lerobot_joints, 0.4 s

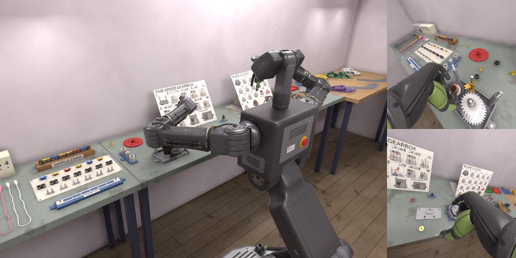R joints 101 76 -70 104 74 -90 59, 478 -421 311, 11 17 -98, 85 -52 0, 55, tips 15 -1 124, 15 94 125, 6 44 74, -10 40 66, -21 39 59. L joints 83 34 -83 102 44 -102 128, 567 165 143, 30 -16 -94, -50 -87 -1, 23, tips 17 -20 107, 16 -73 108, 6 -44 74, -10 -40 66, -22 -39 60. Torso joints 391. Base. Camera -528 873 769, 70 -57 -42, -63 -77 -1
{"right_j1.pos": 101.0, "right_j2.pos": 76.5, "right_j3.pos": -69.8, "right_j4.pos": 103.8, "right_j5.pos": 73.5, "right_j6.pos": -90.4, "right_j7.pos": 58.9, "right_grip.pos": 57, "right_thumb_x.pos": 15.3, "right_thumb_y.pos": -0.8, "right_thumb_z.pos": 124.4, "right_index_x.pos": 14.9, "right_index_y.pos": 94.0, "right_index_z.pos": 125.0, "right_middle_x.pos": 6.4, "right_middle_y.pos": 44.0, "right_middle_z.pos": 73.9, "right_ring_x.pos": -9.7, "right_ring_y.pos": 40.0, "right_ring_z.pos": 66.0, "right_little_x.pos": -21.0, "right_little_y.pos": 38.6, "right_little_z.pos": 59.2, "left_j1.pos": 83.5, "left_j2.pos": 33.6, "left_j3.pos": -83.0, "left_j4.pos": 102.0, "left_j5.pos": 43.6, "left_j6.pos": -102.4, "left_j7.pos": 128.2, "left_grip.pos": 24, "left_thumb_x.pos": 16.8, "left_thumb_y.pos": -20.4, "left_thumb_z.pos": 106.5, "left_index_x.pos": 16.4, "left_index_y.pos": -73.4, "left_index_z.pos": 107.7, "left_middle_x.pos": 6.1, "left_middle_y.pos": -43.5, "left_middle_z.pos": 74.1, "left_ring_x.pos": -10.0, "left_ring_y.pos": -40.3, "left_ring_z.pos": 65.9, "left_little_x.pos": -21.6, "left_little_y.pos": -38.9, "left_little_z.pos": 59.5, "t1.pos": 390.5, "forward.pos": 0.0, "left.pos": 0.0, "turn_left.pos": 0.0}

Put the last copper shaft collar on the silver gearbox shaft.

{"right_j1.pos": 93.1, "right_j2.pos": 69.9, "right_j3.pos": -74.0, "right_j4.pos": 101.4, "right_j5.pos": 65.8, "right_j6.pos": -81.2, "right_j7.pos": 69.0, "right_grip.pos": 32, "right_thumb_x.pos": 16.2, "right_thumb_y.pos": 15.5, "right_thumb_z.pos": 107.2, "right_index_x.pos": 15.0, "right_index_y.pos": 79.3, "right_index_z.pos": 109.1, "right_middle_x.pos": 6.4, "right_middle_y.pos": 44.0, "right_middle_z.pos": 73.8, "right_ring_x.pos": -9.7, "right_ring_y.pos": 40.1, "right_ring_z.pos": 65.3, "right_little_x.pos": -20.8, "right_little_y.pos": 38.6, "right_little_z.pos": 59.2, "left_j1.pos": 90.1, "left_j2.pos": 44.0, "left_j3.pos": -79.2, "left_j4.pos": 108.2, "left_j5.pos": 52.2, "left_j6.pos": -101.3, "left_j7.pos": 114.8, "left_grip.pos": 24, "left_thumb_x.pos": 16.9, "left_thumb_y.pos": -20.3, "left_thumb_z.pos": 106.5, "left_index_x.pos": 16.6, "left_index_y.pos": -73.7, "left_index_z.pos": 107.6, "left_middle_x.pos": 6.1, "left_middle_y.pos": -43.5, "left_middle_z.pos": 74.2, "left_ring_x.pos": -10.0, "left_ring_y.pos": -40.2, "left_ring_z.pos": 66.0, "left_little_x.pos": -21.0, "left_little_y.pos": -39.1, "left_little_z.pos": 59.0, "t1.pos": 390.2, "forward.pos": 0.1, "left.pos": 0.1, "turn_left.pos": 0.0}
